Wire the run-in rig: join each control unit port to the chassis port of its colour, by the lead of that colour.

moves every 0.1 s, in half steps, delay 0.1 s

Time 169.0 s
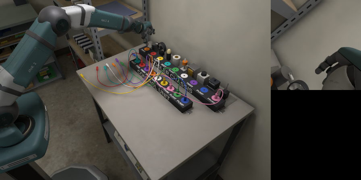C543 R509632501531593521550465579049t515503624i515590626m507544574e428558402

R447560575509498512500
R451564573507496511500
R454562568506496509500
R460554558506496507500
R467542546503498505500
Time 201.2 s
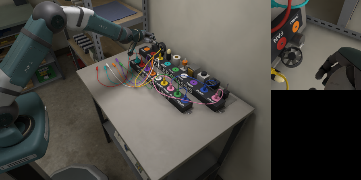C543 R518628485587548509488502599011t517529606i517566607m506543574e427552397

R447496493520512532500
R445496492520514532500
R447496491518514533500
R445496494518514533500
R443496494517514531500
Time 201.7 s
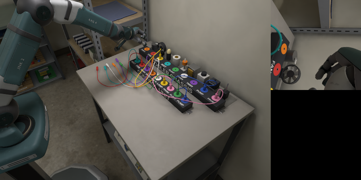C543 R504628483571569510503483599011t517529606i517566607m506543574e420544394

R443498492515514531500
R443498492516514533500
R443498492516516533500
R441498493516516533500
R439498491514516534500
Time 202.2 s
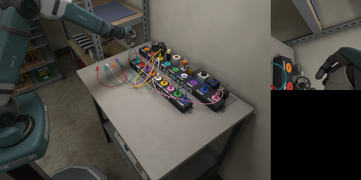C543 R488627481550585514522472593011t517529606i517566607m506543574e414538390

R439498491513516532500
R441498493513516532500
R439500493513518532500
R439500491513518532500
R439498491513518532500
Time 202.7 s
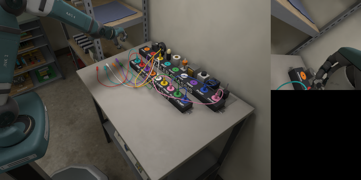C543 R472628479526594520544470585011t517529606i517566607m506543574e408533386

R437500492512518534500
R437500492512518534500
R437500492509518533500
R437504492509518533500
R435514492509520533500
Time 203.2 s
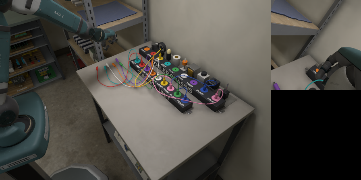C543 R455628477502596528565478572011t517529606i517566607m506543574e402529381

R434530490509520533500
R437554492507516529500
R443580494505512523500
R456598496504508518500
R470602496503506512500
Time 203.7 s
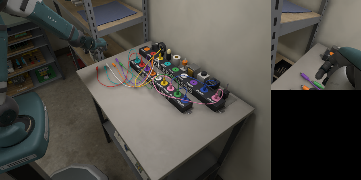C543 R438638475482592536580492560011t517529606i517566607m506543574e399529383

R479588497
R485568499501500504500
R492538500
hold
hold
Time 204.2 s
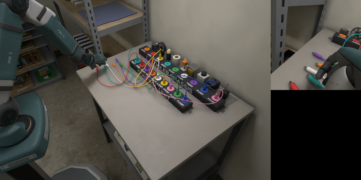C543 R432658475477590538582497558011t517529606i517566607m506543574e404537396

hold
R488518511500496500500
R476536520500494500500
R474550522500494500500
R481550517500496500500
